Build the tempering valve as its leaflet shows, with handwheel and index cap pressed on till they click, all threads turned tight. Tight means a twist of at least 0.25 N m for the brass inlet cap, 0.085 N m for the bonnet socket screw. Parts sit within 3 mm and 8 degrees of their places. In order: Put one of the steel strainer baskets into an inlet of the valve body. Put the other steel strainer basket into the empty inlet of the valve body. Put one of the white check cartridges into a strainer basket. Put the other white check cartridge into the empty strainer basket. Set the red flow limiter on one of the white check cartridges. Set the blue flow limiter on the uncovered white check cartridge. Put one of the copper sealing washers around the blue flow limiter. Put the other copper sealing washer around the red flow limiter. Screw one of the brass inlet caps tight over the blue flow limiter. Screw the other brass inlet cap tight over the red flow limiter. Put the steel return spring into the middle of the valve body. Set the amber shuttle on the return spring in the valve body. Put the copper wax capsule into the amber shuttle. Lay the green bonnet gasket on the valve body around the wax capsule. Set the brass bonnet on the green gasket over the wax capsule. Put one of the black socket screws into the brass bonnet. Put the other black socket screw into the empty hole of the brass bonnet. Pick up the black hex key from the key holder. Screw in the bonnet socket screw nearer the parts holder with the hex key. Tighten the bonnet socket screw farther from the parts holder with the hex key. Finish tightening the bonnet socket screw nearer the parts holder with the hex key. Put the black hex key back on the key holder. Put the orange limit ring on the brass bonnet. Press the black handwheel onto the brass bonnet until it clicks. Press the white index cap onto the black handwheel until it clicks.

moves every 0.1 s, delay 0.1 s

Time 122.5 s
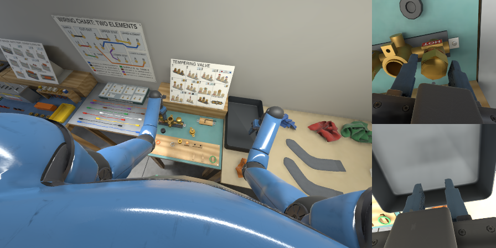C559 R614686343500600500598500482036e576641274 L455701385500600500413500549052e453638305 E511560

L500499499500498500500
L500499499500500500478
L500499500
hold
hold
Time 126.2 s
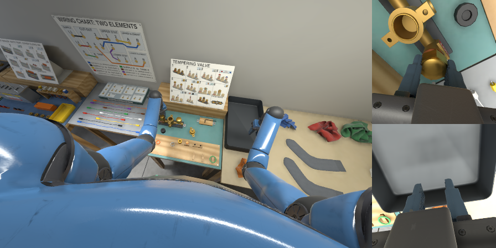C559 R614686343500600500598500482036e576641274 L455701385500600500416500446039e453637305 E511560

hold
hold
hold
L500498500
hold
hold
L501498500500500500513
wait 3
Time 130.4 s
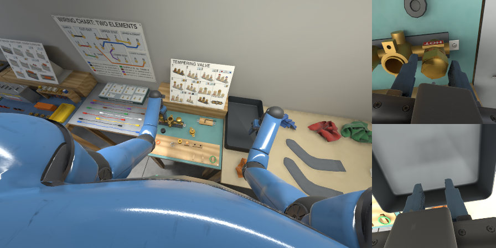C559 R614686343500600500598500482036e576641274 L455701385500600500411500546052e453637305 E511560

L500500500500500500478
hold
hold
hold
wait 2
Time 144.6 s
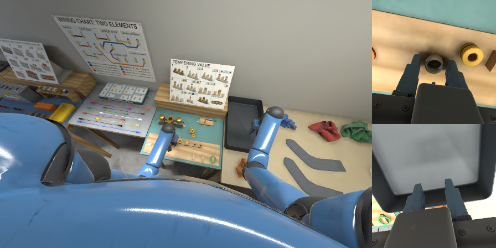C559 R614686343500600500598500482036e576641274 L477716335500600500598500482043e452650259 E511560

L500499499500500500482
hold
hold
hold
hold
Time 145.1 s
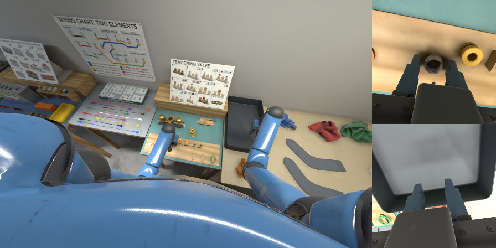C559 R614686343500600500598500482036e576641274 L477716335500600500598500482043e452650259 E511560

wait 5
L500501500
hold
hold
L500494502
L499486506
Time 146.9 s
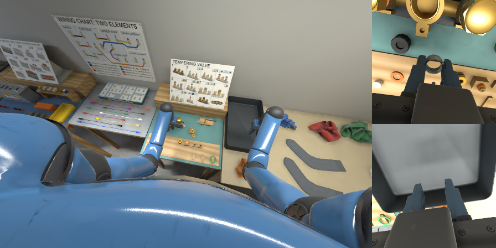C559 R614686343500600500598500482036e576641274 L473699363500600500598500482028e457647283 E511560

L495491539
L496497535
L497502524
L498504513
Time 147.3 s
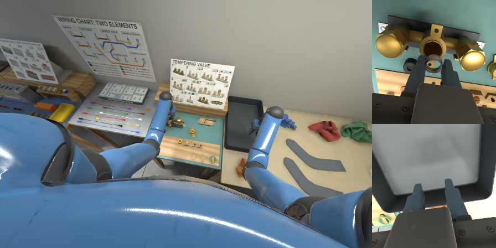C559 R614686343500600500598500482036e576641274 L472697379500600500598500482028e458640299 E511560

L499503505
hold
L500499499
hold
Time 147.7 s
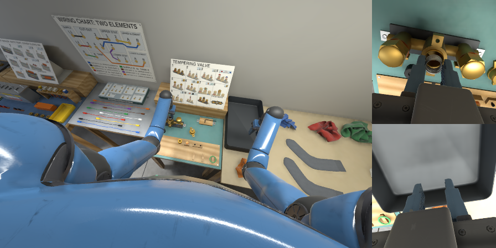C559 R614686343500600500598500482036e576641274 L471698382500600500598500482028e459638303 E511560

L500501499
L500505499
L500509499
L500509500
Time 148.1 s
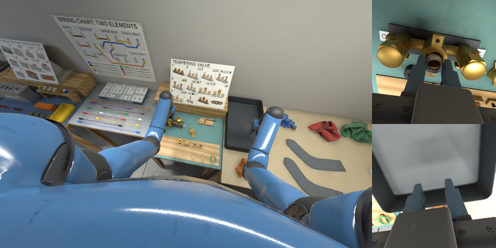C559 R614686343500600500598500482036e576641274 L471699381500600500598500482028e459638302 E511560

L500507500500500500510
L500504500500500500509
hold
hold
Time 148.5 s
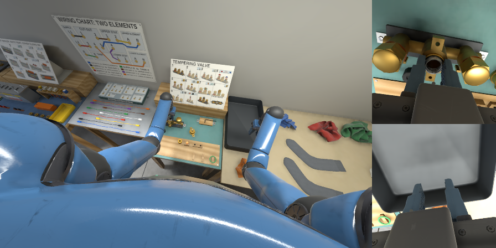C559 R614686343500600500598500482036e576641274 L471702381500600500598500482032e459638303 E511560

hold
hold
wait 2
L500490498
L502482495
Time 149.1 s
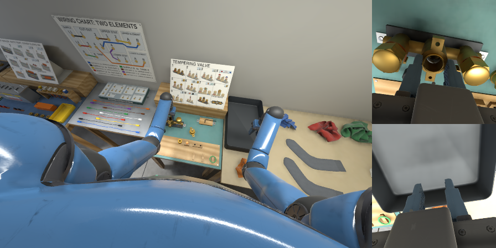C559 R614686343500600500598500482036e576641274 L471702382500600500598500482037e459638303 E511560

L507483485
L512489473
L518498461
L521506455
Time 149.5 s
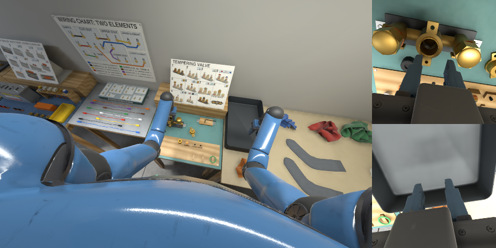C559 R614686343500600500598500482036e576641274 L474695375500600500598500482037e459641296 E511560

L521514453
L521520454
L520522456
L519520459
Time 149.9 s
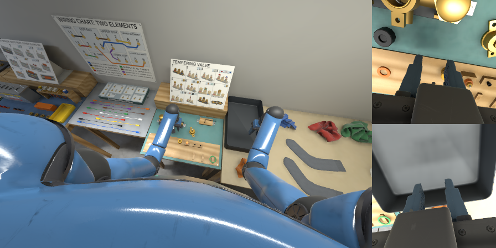C559 R614686343500600500598500482036e576641274 L483701355499600500598501482037e458647279 E511560

L515516468
L510511478
L505505489
hold
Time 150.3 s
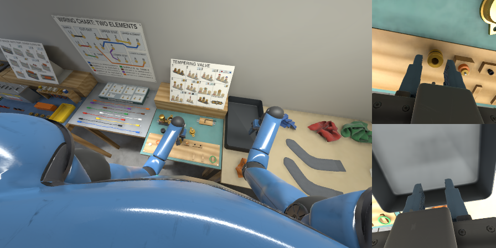C559 R614686343500600500598500482036e576641274 L490708341499600500598501482037e456649269 E511560

hold
hold
L499508500500500499500
L499515499
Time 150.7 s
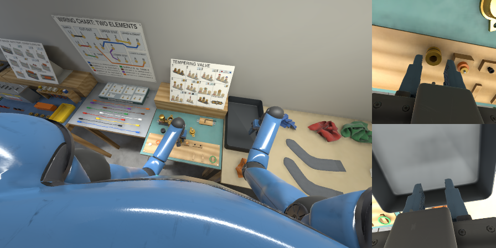C559 R614686343500600500598500482036e576641274 L491708340500600500598500482037e456650268 E511560

L499514499
L500510500
hold
L500501500
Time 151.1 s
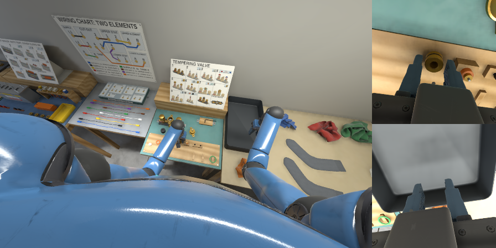C559 R614686343500600500598500482036e576641274 L490714340500600500598500482037e456650268 E511560

L500500500500500500489
hold
hold
hold
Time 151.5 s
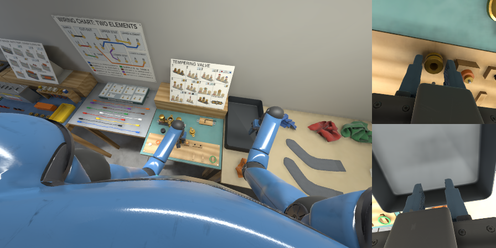C559 R614686343500600500598500482036e576641274 L490714340500600500598500482030e456650268 E511560

hold
hold
L500499500500500500496
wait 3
L499492502
L496484508
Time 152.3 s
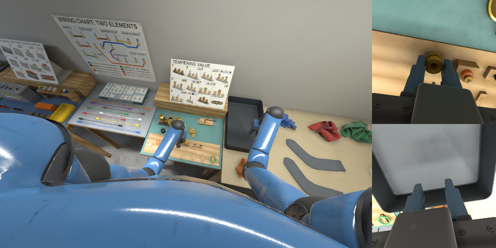C559 R614686343500600500598500482036e576641274 L490714340500600500598500482029e456650268 E511560

L490480521
L485479534
L481478541
L480478544
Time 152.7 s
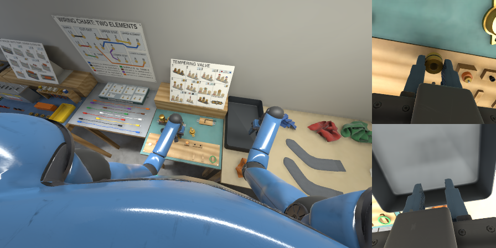C559 R614686343500600500598500482036e576641274 L486706349501600500598499482029e457649275 E511560

L480479545
L479480545
L480485543
L482492539
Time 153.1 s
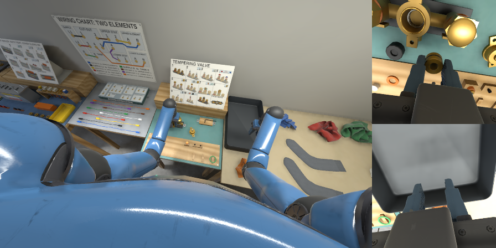C559 R614686343500600500598500482036e576641274 L477697368501600499598499482029e459644291 E511560

L487499528
L493503516
L497503507
hold
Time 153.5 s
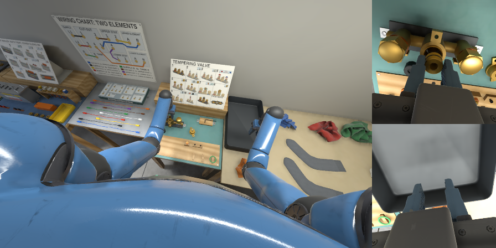C559 R614686343500600500598500482036e576641273 L471696381500600500598500482029e459638303 E511560

hold
hold
L501506499
L501512499
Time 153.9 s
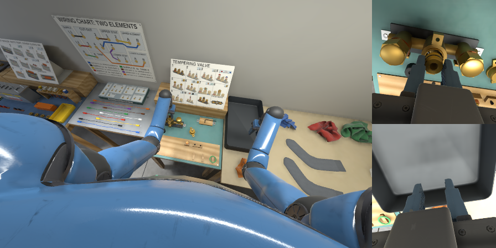C559 R614686343500600500598500482036e576641274 L471697382500600500598500482029e459638303 E511560

L500512499
L500509500500500500510
L500505500500500500509
hold
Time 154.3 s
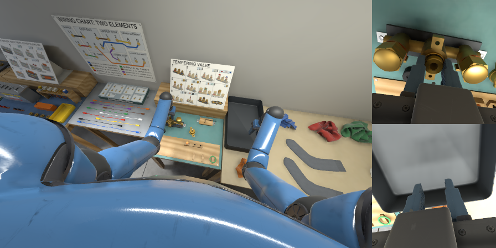C559 R614686343500600500598500482036e576641274 L471702381500600500598500482029e459638303 E511560

hold
hold
hold
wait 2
L500491499
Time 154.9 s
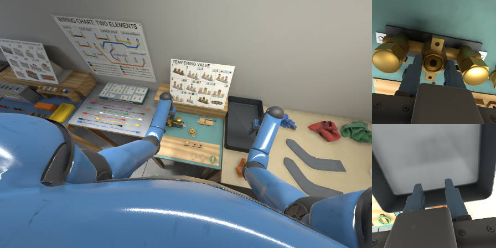C559 R614686343500600500598500482036e576641274 L471702382500600500598500482038e459638303 E511560

L502482497
L507483489
L514489480
L522494469
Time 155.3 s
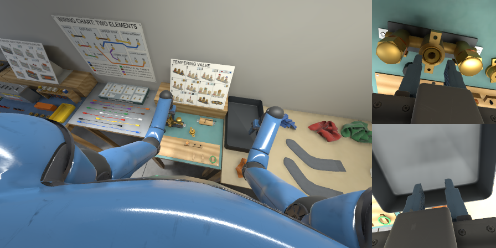C559 R614686343500600500598500482036e576641274 L473696379500600500598500482038e459639301 E511560

L528499461500500500496
L530504457
L530508457
L530511458
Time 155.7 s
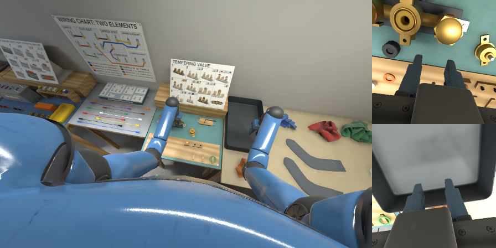C559 R614686343500600500598500482036e576641274 L484696364500600500598500482038e460645288 E511560

L530513458
L529513460
L527512463
L521509471
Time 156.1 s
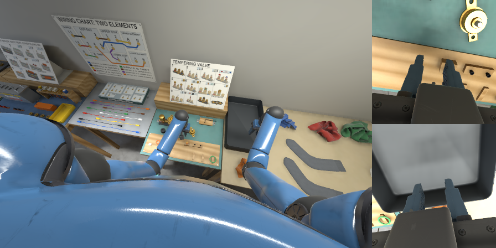C559 R614686343500600500598500482036e576641274 L499701344500600500598500482034e460649273 E511560

L514506480
L507503490
L502501497
hold
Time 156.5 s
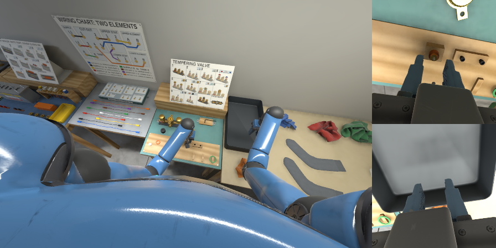C559 R614686343500600500598500482036e576641274 L504704336500600500598500482034e459649270 E511560

hold
L499510500
L499521499
L500520499
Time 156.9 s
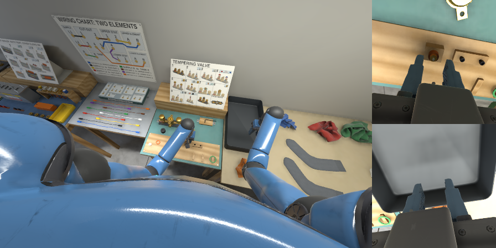C559 R614686343500600500598500482036e576641274 L504706336500600500598500482034e459649270 E511560

L500513500
L500507500
hold
hold
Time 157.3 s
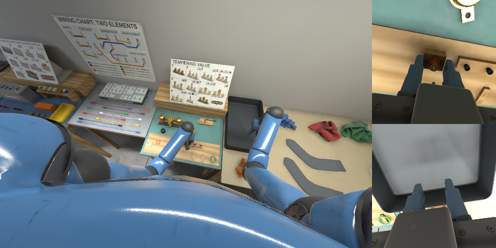C559 R614686343500600500598500482036e576641274 L504712336500600500598500482034e459649270 E511560

L500499500500500500482
hold
hold
hold
hold
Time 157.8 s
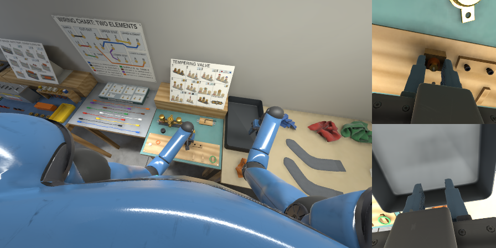C559 R614686343500600500598500482036e576641274 L504712336500600500598500482021e459649270 E511560

hold
hold
L500500500500500500497
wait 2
L500491500
L499482502
L494480508
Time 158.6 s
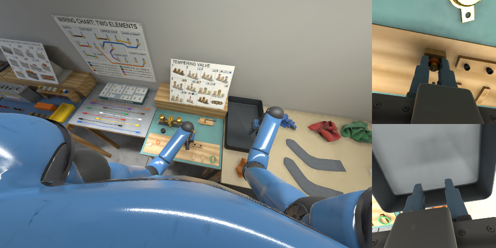C559 R614686343500600500598500482036e576641274 L504710336500600500598500482019e459649270 E511560

L489481515
L482484525
L476487533
L474488537
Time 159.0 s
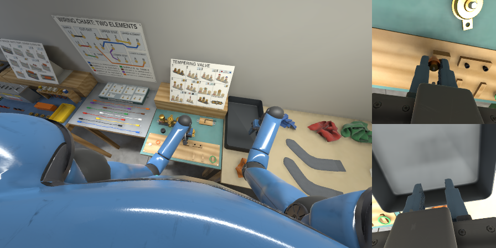C559 R614686343500600500598500482036e576641274 L499703343500600500598500482019e460649273 E511560

L473488538
L473488538
L473488537
L473488538
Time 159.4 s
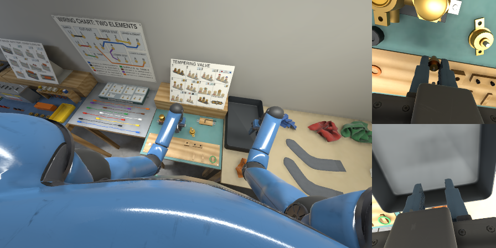C559 R614686343500600500598500482036e576641274 L487698359501600499598499482019e461646284 E511560

L473489537
L475493534
L479497530
L486501520
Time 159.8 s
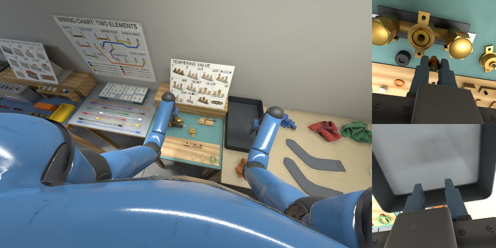C559 R614686343500600500598500482036e576641274 L474693377500600499598499482019e459640300 E511560

L492504511
L497503504
hold
hold
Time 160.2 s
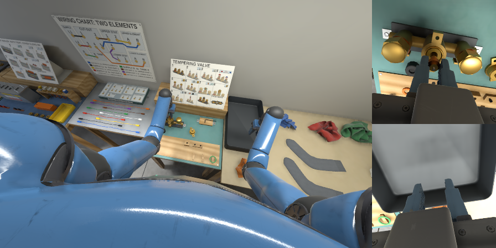C559 R614686343500600500598500482036e576641274 L471695381500600499598500482019e459638303 E511560

L500500499503500500500
L500501500505500500500
L500505499504500499500
L500509500
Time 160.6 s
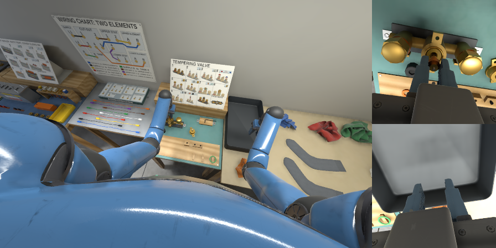C559 R614686343500600500598500482036e576641274 L471695382500600504598500482019e458640300 E511560

L499511499500500500500
L500511500
L500510500
L500507500500500500509
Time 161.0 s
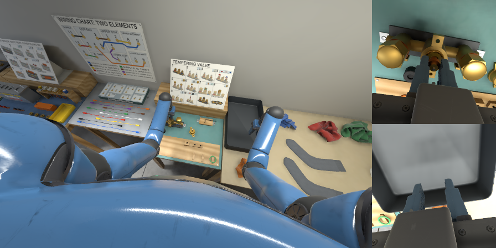C559 R614686343500600500598500482036e576641274 L471700381501600505598500482019e458640300 E511560

L500503500
hold
hold
hold
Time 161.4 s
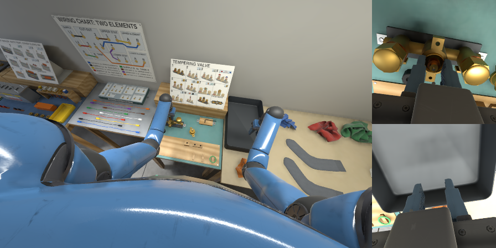C559 R614686343500600500598500482036e576641274 L471702382501600505598500482028e458640300 E511560

hold
L500491499
L501483498
L508483492
L516488485
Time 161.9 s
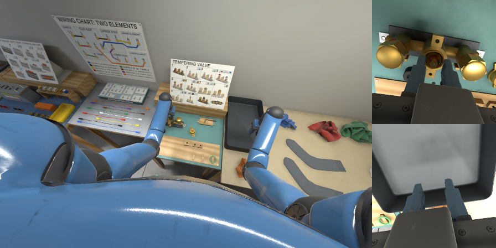C559 R614686343500600500598500482036e576641274 L472697381501600505598500482028e459641298 E511560

L525494476
L532498469499500500534
L536500465
L537502465
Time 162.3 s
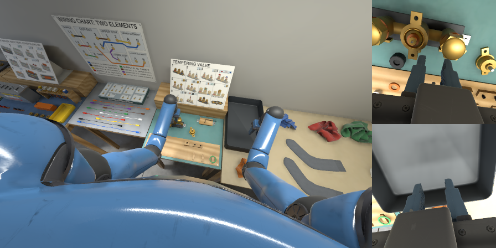C559 R614686343500600500598500482036e576641274 L482695371501600504598500482028e461643292 E511560

L536505465499500500500
L535507466
L535509466499500500500
L536510466
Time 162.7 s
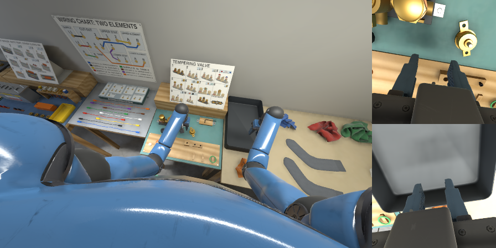C559 R614686343500600500598500482036e576641274 L498697356500600504598501482056e463646283 E511560

L536510466
L536510466499500499500
L535510465498500499500
L535510466
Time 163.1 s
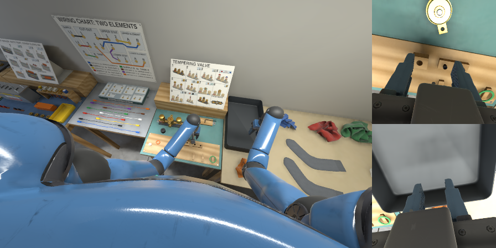C559 R614686343500600500598500482036e576641274 L516702339500600502598500482062e466647275 E511560

L535510466499500500500
L536510466
L536510466
L535510466499500499500
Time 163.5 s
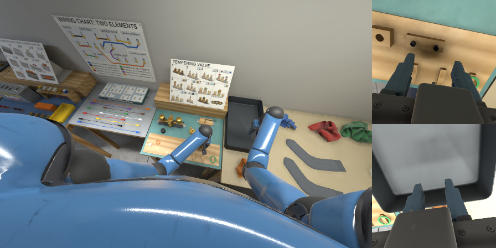C559 R614686343500600500598500482036e576641274 L532706324500600502598501482062e470647273 E511560

L534509468
L532508470499500500500
L524507477
L516505484
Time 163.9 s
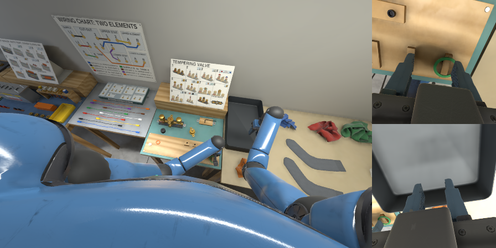C559 R614686343500600500598500482036e576641274 L546710311499600501598501482062e477646272 E511560

L508502492
L502500498
hold
hold
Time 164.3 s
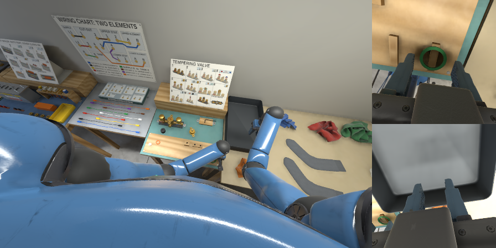C559 R614686343500600500598500482036e576641274 L549711308500600500598500482062e478645272 E511560

hold
L499507499
L499513499
L499513499
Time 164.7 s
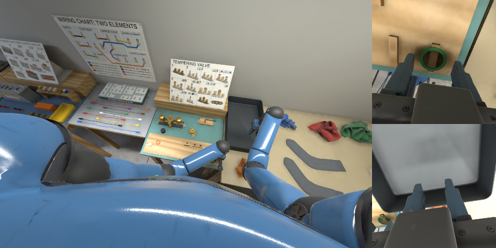C559 R614686343500600500598500482036e576641274 L549714307500600500598500482062e478645272 E511560

L500509500
L500505500
hold
hold
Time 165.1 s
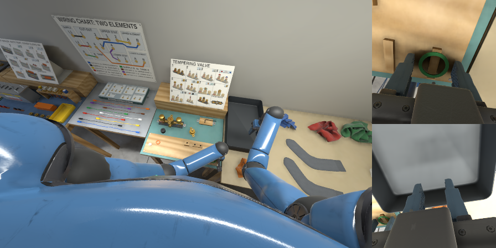C559 R614686343500600500598500482036e576641274 L549717307500600500598500482062e478645272 E511560

L500499500500501500483
hold
hold
hold
hold
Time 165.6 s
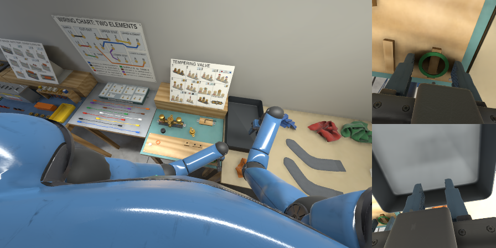C559 R614686343500600500598500482036e576641274 L549717307500600500598500481062e478645272 E511560

hold
hold
hold
L497493502
L493486506
